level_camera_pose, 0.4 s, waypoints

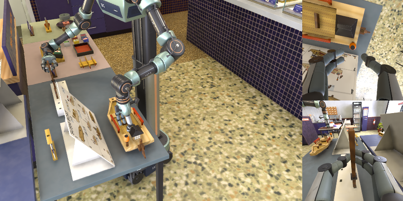R -673 814 1469, 32 18 -93, -95 -1 -33, 5, tips 0 -11 144, 12 11 146, -12 11 146. L -142 827 927, -2 100 1, 56 2 -83, 41, tips 0 30 146, 12 -29 146, -12 -28 146. Base. Camera 1024, -1 59 81, 100 2 0
R332703617532518407405499467005t500500500i500500500m500500500 L464707482498600501556502417041t500500500i500500500m500500500 B500500500

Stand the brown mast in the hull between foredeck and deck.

R364697607532518407405499468000t500522488i500483492m500484492 L465707482498600501556502417041
